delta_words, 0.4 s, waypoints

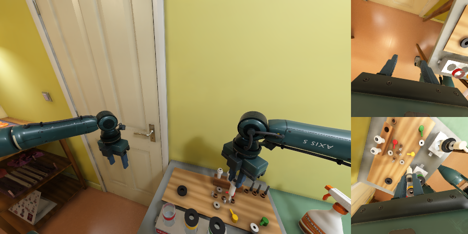R 199 354 264, 1 100 0, 45 0 -89, 16. L -247 397 379, 0 100 1, 95 0 -31, 61. Base. Camera 588, 0 42 91, 100 0 0

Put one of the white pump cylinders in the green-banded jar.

R left 64 down 4 near 71 tipaway 0 close 6 L right 1 tipaway 0 B500500500
